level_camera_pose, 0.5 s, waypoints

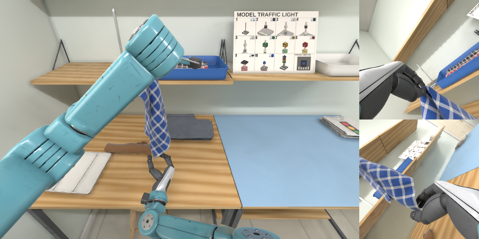R -96 462 428, -56 -21 80, 82 0 57, 19, tips 15 31 124, 21 63 125, 4 66 125. L -96 120 467, -24 73 64, 25 69 -68, 0, tips 15 -41 123, 21 -54 125, 4 -56 124. Base. Head 0 34. Camera 1433, 0 56 83, 100 0 0
R476615357444479580582500557019t500500500i500500500m500500500 L476530367476573564525569432000t500500500i500500500m500500500 B500500500 E500500

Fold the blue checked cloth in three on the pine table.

R476615357444479580582500557004t500507499i500494500m500494500 Lt501494498i499505498 E501500
